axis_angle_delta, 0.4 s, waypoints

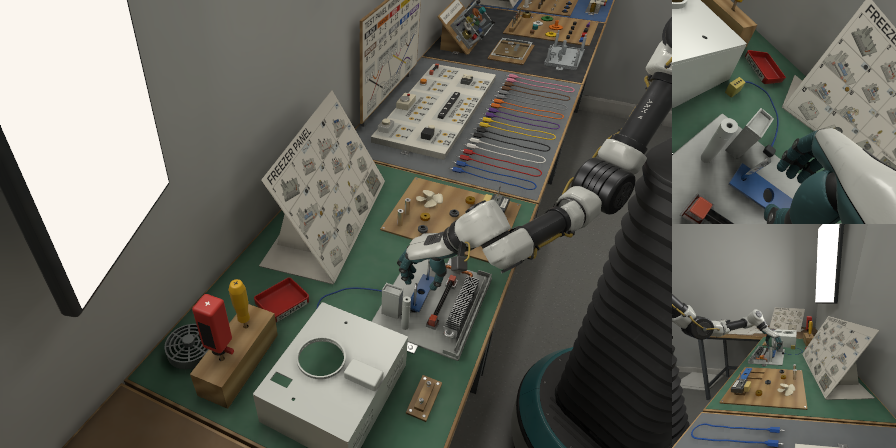R 587 -289 52, -1 -3 -100, 53 -85 2, 38, tips 15 20 124, 21 74 125, 4 73 125, -12 74 122, -28 75 109. Base. Camera 1183 322 927, -41 -65 -64, -83 55 -3

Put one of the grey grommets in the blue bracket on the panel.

position: -6.0 -4.1 7.2; rotation: 0.01 0.04 1.00 9.1; gripper: 3.7; thumb: 0.0 0.1 0.0; index: 0.0 0.0 0.0; middle: 0.0 0.0 0.0; ring: 0.0 0.0 0.0; little: 0.0 0.1 0.0
base: 0.0 0.0 0.0
